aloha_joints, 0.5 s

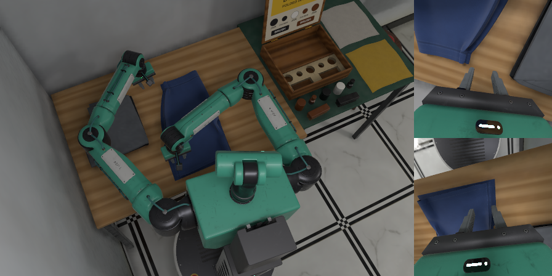R joints 92 -4 -92 108 -88 90 -72, 349 137 102, 0 -5 -100, -8 100 -5, 40. L joints 87 28 -86 68 93 -83 47, 743 166 99, 4 -18 -98, -14 97 -18, 42. Torso joints 538. Base. Camera -209 240 1559, 38 -15 -91, -32 -95 3
[1.522, 0.493, -1.509, 1.182, 1.629, -1.443, 0.827, 0.38, 1.602, -0.072, -1.609, 1.893, -1.538, 1.574, -1.253, 0.37, 0.538, 0.000, 0.000, 0.000]

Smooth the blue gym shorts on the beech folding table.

[1.520, 0.450, -1.499, 1.137, 1.627, -1.476, 0.577, 0.39, 1.599, 0.098, -1.592, 1.868, -1.527, 1.561, -1.219, 0.39, 0.538, 0.000, 0.000, 0.000]
